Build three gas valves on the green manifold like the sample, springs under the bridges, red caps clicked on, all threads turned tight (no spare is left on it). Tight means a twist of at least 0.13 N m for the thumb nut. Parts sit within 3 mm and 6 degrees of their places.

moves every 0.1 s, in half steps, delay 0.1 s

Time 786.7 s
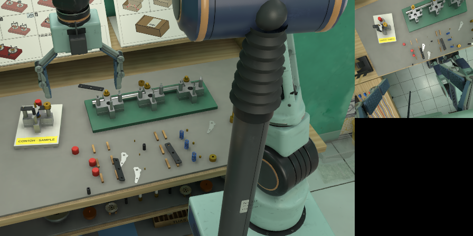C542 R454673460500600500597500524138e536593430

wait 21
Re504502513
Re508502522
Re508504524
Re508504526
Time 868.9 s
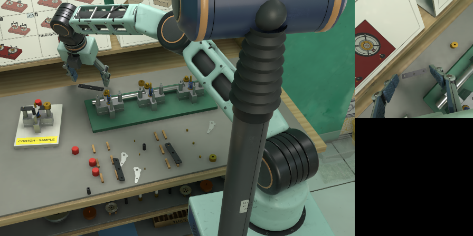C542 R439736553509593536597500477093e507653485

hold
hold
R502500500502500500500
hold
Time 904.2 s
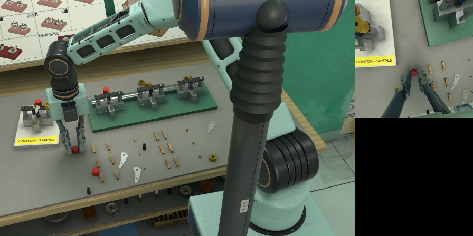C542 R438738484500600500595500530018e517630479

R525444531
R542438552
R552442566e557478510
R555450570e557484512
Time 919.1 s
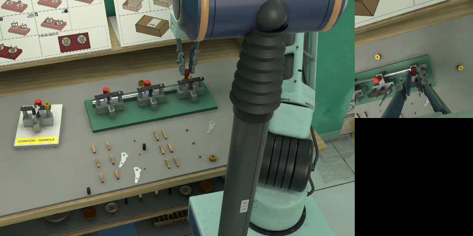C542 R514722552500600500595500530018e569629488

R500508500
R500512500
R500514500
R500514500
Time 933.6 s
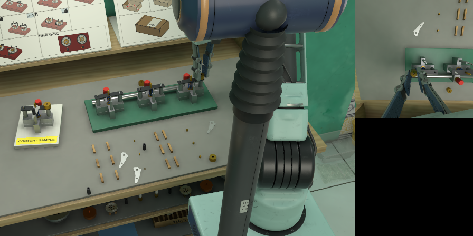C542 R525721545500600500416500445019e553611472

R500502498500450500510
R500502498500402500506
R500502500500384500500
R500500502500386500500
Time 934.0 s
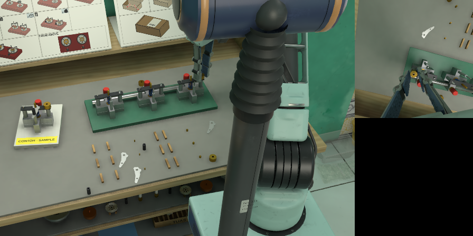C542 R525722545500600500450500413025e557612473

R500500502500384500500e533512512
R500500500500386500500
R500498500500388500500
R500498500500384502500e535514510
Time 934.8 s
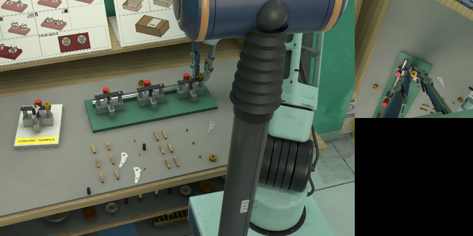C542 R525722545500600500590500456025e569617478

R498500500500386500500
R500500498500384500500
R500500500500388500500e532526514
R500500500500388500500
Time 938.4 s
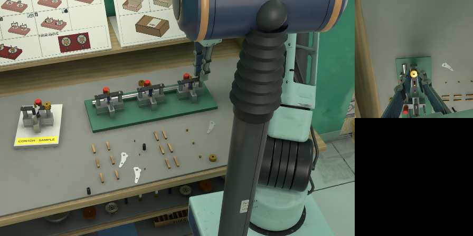C542 R525722545500600500528500404019e561613475

R500500500500614500500
R500500500500616500500
R500500500498614498500
R500500500498604498500
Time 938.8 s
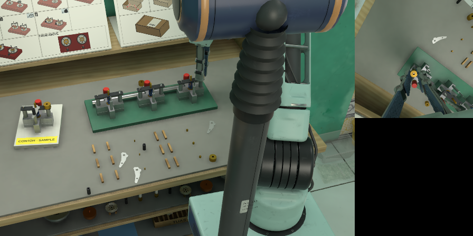C542 R525722545500600500445500416019e554611473

R500498500500568500500
hold
hold
R500498500500500500500
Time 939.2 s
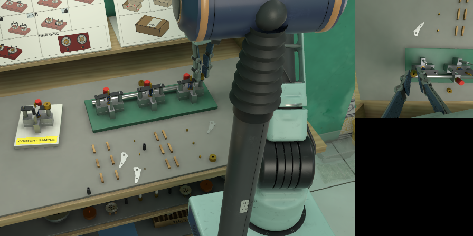C542 R525722545500600500417500445019e552611472

hold
R500498500500492500510
R500498500500452500506
R500500500500408500500
R502502500500390500500e531508509
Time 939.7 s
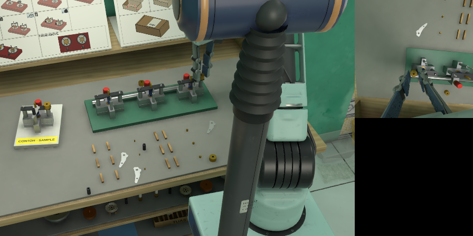C542 R525721545500600500433500426025e554611473

R502500500500384500500
R500500500500384500500
R498500500500386500500e533510510
R500500500500384502500
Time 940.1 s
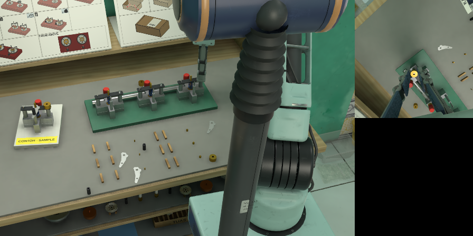C542 R525722545500600500514500401025e561613475

R502500500500386502500
R500502500500386500500
R498500500500386500500e533516512
R500500500500386502500
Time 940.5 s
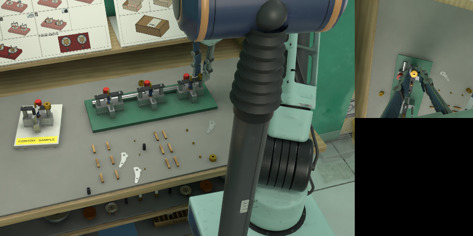C542 R525722545501600500585500447025e568616477

R502500500500388502500
R500500500500384500500e533522512
R500500500500384500500
R500502500500386500500
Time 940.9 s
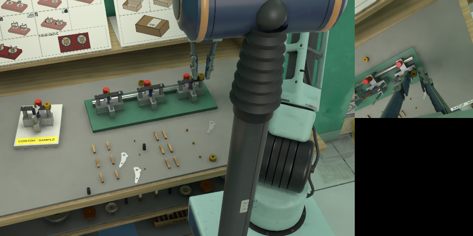C542 R525722545500600500595500531025e575621480

R498500500500386500500e531526511
R500500500500386500500
R502502500500384502500
R500500498500384502500e530528513
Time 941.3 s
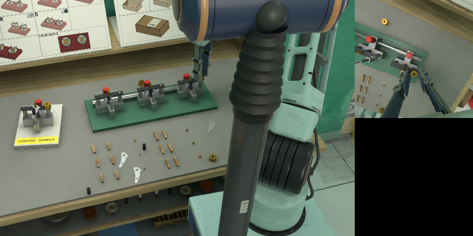C542 R525722545500600500538500593025e581626482

R500500500500386500500
R500502500502388500500e522530512
R498502500502386500500
R500500500500384500500e520534512
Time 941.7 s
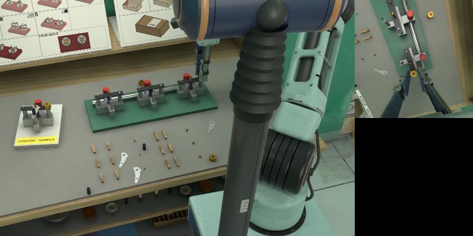C542 R525722545500600500454500589025e586633485

R500500500500394500500
R500500500500434500500
hold
hold
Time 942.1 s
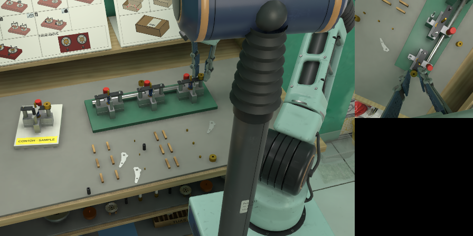C542 R525722545500600500410500545025e588637486

hold
R500500500500548500489e494490497
R500500500500596500500
R500500500500614500500
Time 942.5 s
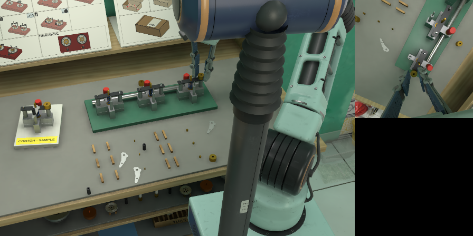C542 R525722545500600500424500565022e587634485

R500500500500616500500e479470490
R500500500498616500500
R500500500498614500494
R500500500500616498500e473472489
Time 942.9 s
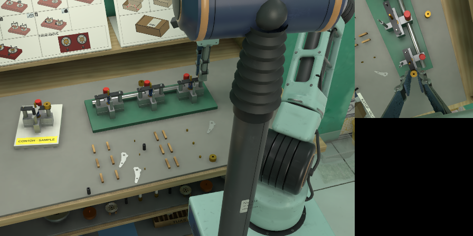C542 R525722545500600500501500600019e582627483

R500500500500616498500
R500500500500614500500
R500500500500612500500e471476489
R500500500498614500500
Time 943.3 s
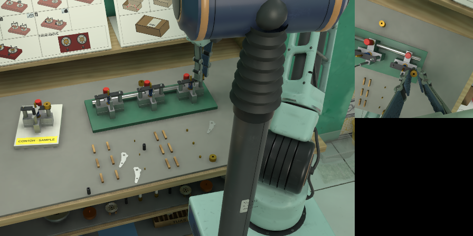C542 R525722545500600500570500571019e577622481

R500500500498614500500
R500500500500616498500e469480489
R500500500500614498500
R500498500500612500500
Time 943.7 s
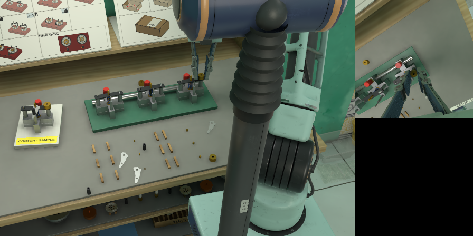C542 R525722545500600500598500480019e569617478

R500498500500614500500
R500498500498616498500e469488491
R500498500498616498500
R500498500500616498500
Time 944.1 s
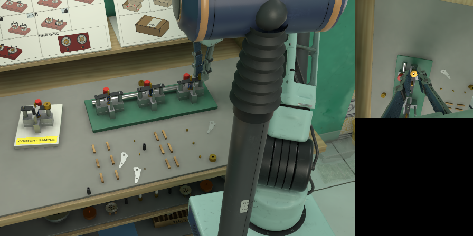C542 R525722545500600500549500413019e562614475

R500498500500616498500
R500498500500614498500e473492491
R500498500500614498500
R500498500500614500500
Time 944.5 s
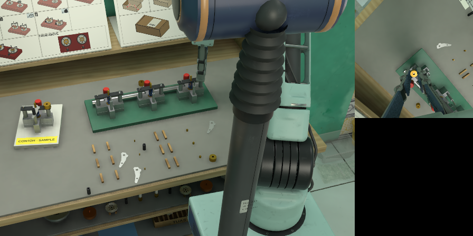C542 R525722545500600500464500407019e556612473

R500498500500606500500
R500498500500564500500
R500498500500520500500
hold
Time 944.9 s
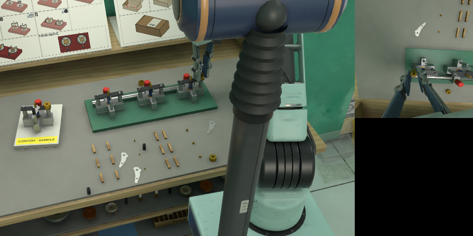C542 R525722545500600500417500444019e551611472

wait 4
R500496500
hold
hold
R500496500500452500510
R500496500500404500505
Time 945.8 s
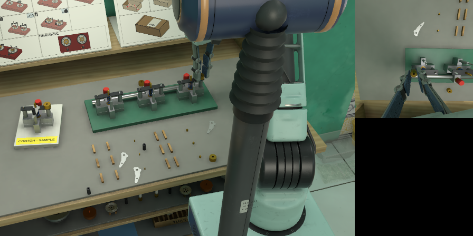C542 R525721545500600500426500433021e552611472

R500498498500388500500
R500502498500384500500
R500502500500386500500e533510512
R500500500500388500500
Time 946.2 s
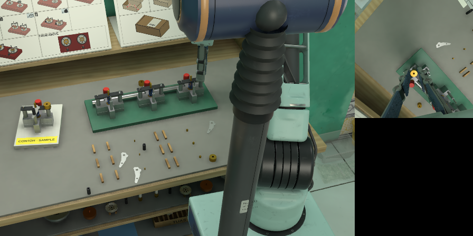C542 R525721545500600500504500400024e558612474

R500500500500388500500
R500500500500384500500
R500500500500384502500e536516512
R500502500500384502500
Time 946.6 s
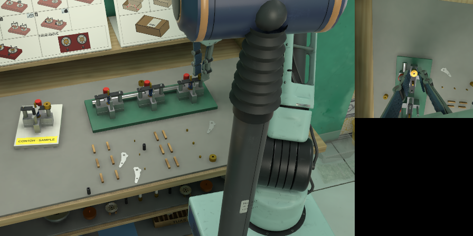C542 R525721545500600500579500438024e565615476

R500502500500386500500
R498500498500386500500e532518514
R500500500500386500500
R502500500500386500500
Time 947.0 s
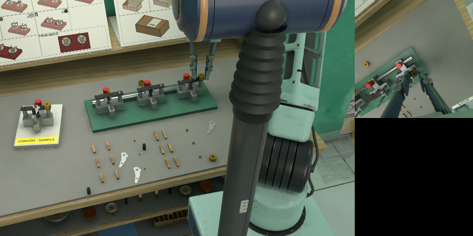C542 R525721545500600500598500519024e572618479

R500500500500384500500e532526514
R500500500500388500500
R500500500500386500500
R498500500500384500500e530528513
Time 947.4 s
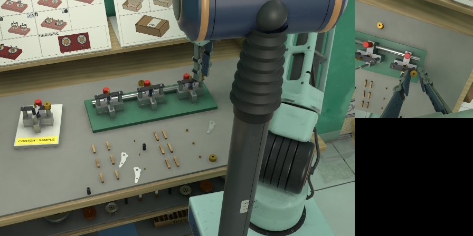C542 R525721545500600500557500582024e577622481

R500502500500386502500
R502502500500386502500
R500500500500384500500e524530512
R500500500500386500500
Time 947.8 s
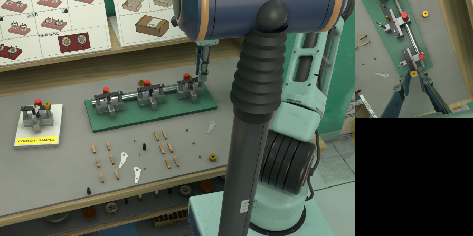C542 R525721545500600500463500593024e584630484

R500500500500388500500e520532512
R500500500502392500500
R500500500502432500500
R500500500500478500500
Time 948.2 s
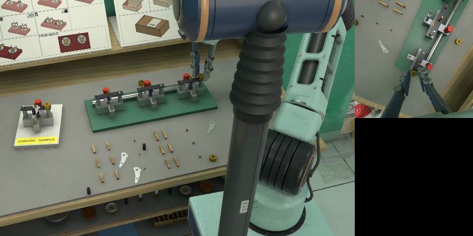C542 R525722545500600500412500548024e588635486

R498500500
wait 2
R500500500
R500502500
hold
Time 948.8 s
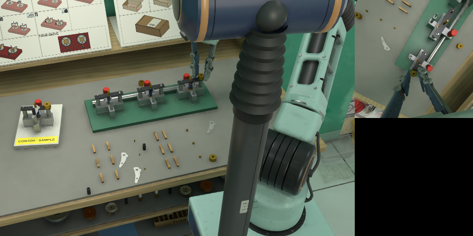C542 R525722545500600500411500545024e588636486

hold
hold
R500500500500548500490e494490497
R500500500500596500500
R500500500500614500500
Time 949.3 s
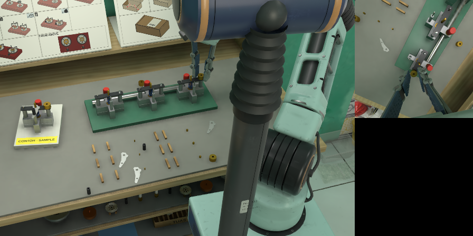C542 R525722545500600500425500566020e586633485

R500500500500614500500e479472490
R500500500498614500500
R498500500498614500494
R498500500500614498500e473474489
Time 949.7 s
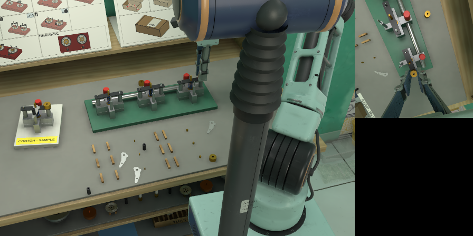C542 R525722545500600500491500600019e583628483

R498500500500612498500
R500500500500612500500
R500500500500614500500
R500500500500616500500e471478489
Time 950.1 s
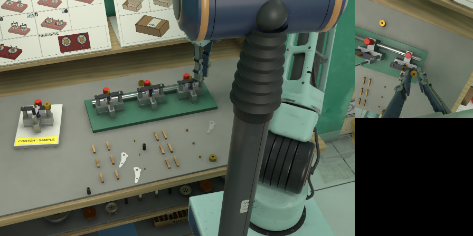C542 R525722545500600500577500563019e575620480

R500500500500614500500
R500500500498614500500
R500500500498616500500e467484490
R500500500500616498500
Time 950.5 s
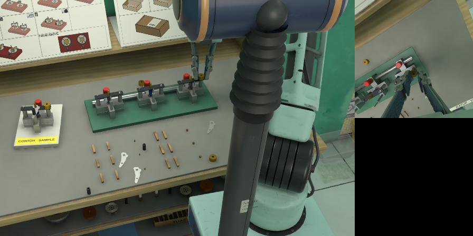C542 R525722545500600500598500481019e568616477

R500500500500612498500e469484489
R500500500500614498500
R500500500500614498500
R500500500498614498500e471490493
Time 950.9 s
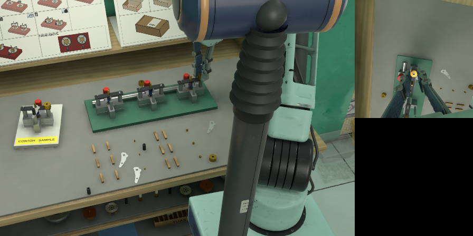C542 R525722545500600500558500419019e563614475

R500498500498616500500
R500498500500614500500
R500498500500614498500
R500498500500612498500e473496491
